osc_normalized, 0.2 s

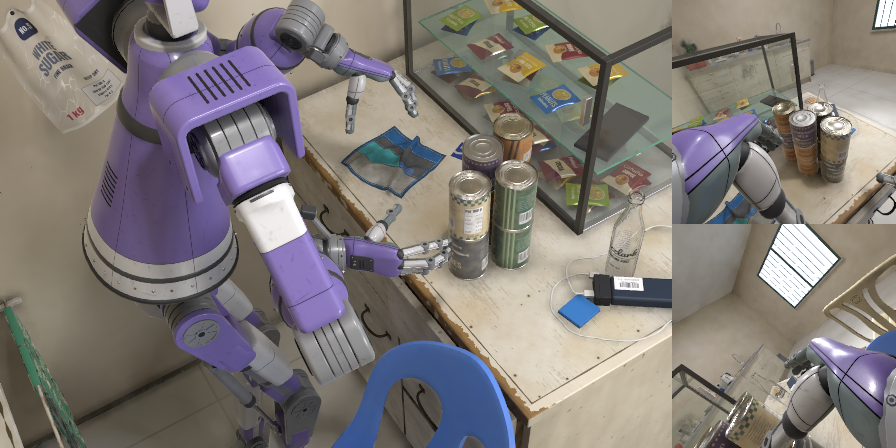R 296 -226 208, 98 19 -8, 19 -98 0, 96, tips 15 -12 123, 22 106 124, 4 106 126, -13 107 122. L 346 -27 284, -8 -37 -93, -97 23 -1, 96, tips 15 12 123, 21 -106 124, 4 -106 126, -13 -107 122. Camera -242 -1082 1331, 28 62 -74, 87 -49 -9

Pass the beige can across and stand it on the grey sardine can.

done
